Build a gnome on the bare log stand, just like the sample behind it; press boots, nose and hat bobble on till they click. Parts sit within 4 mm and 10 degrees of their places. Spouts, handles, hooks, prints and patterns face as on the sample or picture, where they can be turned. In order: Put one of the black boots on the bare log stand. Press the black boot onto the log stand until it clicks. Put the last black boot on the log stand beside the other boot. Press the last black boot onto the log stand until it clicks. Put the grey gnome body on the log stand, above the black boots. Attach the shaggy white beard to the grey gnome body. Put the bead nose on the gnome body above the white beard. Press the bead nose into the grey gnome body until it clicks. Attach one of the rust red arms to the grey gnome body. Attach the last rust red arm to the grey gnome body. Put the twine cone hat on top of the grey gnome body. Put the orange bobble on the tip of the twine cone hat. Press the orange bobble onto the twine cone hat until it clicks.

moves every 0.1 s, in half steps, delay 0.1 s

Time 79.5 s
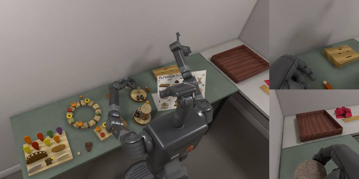C549 R622775603503577564600500496054t516510624i524579625m506579625r490543556l478542551e620771505 L527815537582557505507500400026t514482624i515424625m506456574r490460566l478461560e492796432

L513520497
L517526499e507502502
L519528497e501498502
L517524499e500496503
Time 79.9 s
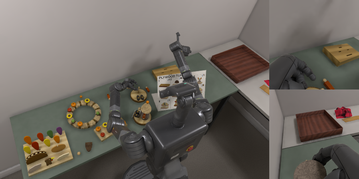C549 R622775603503577564600500496054t516510624i524579625m506579625r490543556l478542551e620771505 L529819537582557505507500400026t514482624i515424625m506456574r490460566l478461560e493797432

L513518497e500498503
L509512498e500498503
L506506498e498496504
L502502499
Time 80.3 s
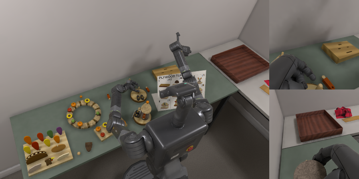C549 R622775603503577564600500496054t516510624i524579625m506579625r490543556l478542551e620772505 L532823537582557505507500400026t514482624i515424625m506456574r490460566l478461560e493797432

hold
hold
Lt501498500i500502500
Lt501496500i500504500
hold
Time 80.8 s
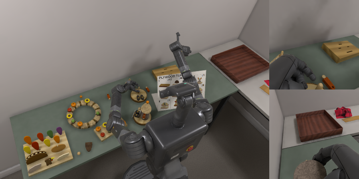C549 R622775603503577564600500496054t516510624i524579625m506579625r490543556l478542551e620771505 L532824538582557505507500400025t515481624i515425625m506456574r490460566l478461560e492796432

Lt500496500i500504500
Li500504500
Lt500497500i500504500
Lt500497500i500504500
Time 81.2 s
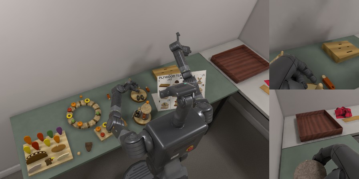C549 R622775603503577564600500496054t516510624i524579625m506579625r490543556l478542551e620771505 L533824538582557505507500400018t515477624i515430625m506456574r490460566l478461560e492796432

Li500504500
Lt500497500i500504500
Lt500497500i500504500
Lt500497500i500504500
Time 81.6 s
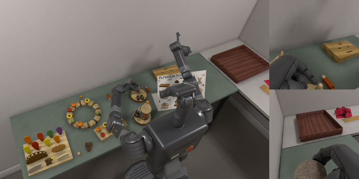C549 R622775603503577564600500496054t516510624i524579625m506579625r490543556l478542551e620771505 L533824538582557505507500400012t515473624i515436625m506456574r490460566l478461560e492796432

Lt500497500i500504500
Lt499497500i500504500
Lt499497500i500505500
Lt500497500i501505500
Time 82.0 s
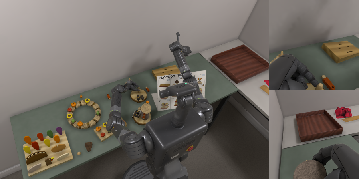C549 R622775603503577564600500496054t516510624i524579625m506579625r490543556l478542551e620771505 L533824538582557505507500400006t515470624i516441625m506456574r490460566l478461560e492796432

Lt500497500i500505500
Lt500497501i500501500
Lt500496501i500499500
Lt500499500i500503500
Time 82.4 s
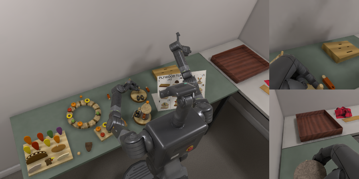C549 R622775603503577564600500496054t516510624i524579625m506579625r490543556l478542551e620771505 L533824538582557505507500400002t515467625i516443626m506456574r490460566l478461560e492796432

Lt500496498i501508498m500500499r500500499l501500499
L500498497t501492497i502512496m500500497r500500497l501500497
Lt501491497
Lt501489497i502510497m500500497r500500497l501500497
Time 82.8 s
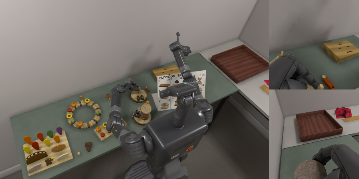C549 R622775603503577564600500496054t516510624i524579625m506579625r490543556l478542551e620771505 L533824538582557505507500400001t515467624i516445625m506456572r490460564l479461558e492796432

Lm500500497r500500497l501499497
Lm500500497
Li501511496m500500497r500500497l500500498
Lm500500497l500500498
Rt500522497 Lm500500497r500499497l500500498
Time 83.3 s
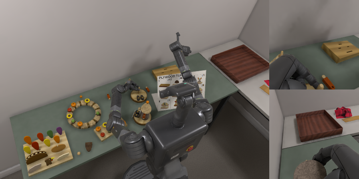C549 R622775603503577564600500496054t516510624i524579625m506579625r490543556l478542551e620771505 L533824537582557505507500400000t515466624i516445626m507456568r490460560l479460554e492796432

L498498494
L495498494t501490497m500500497l500499499
L488498489
L483496486500498500500m500499498r500499499l500499499
